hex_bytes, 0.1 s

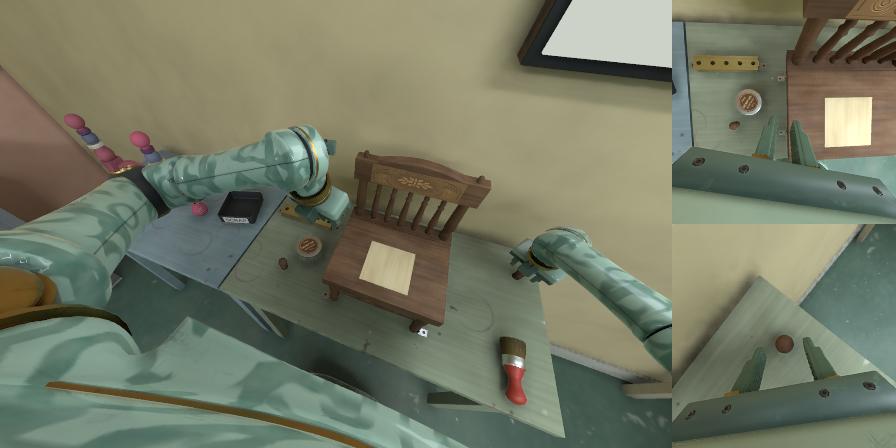R 550 596 297, 34 92 19, 50 -1 -87, 52. L -15 379 314, 20 94 28, 82 0 -57, 19. Base. Head 21 52. Camera 649, 0 79 62, 100 0 0

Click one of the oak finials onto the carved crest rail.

8007F786A800800800874800800800800800800D43800800800800800
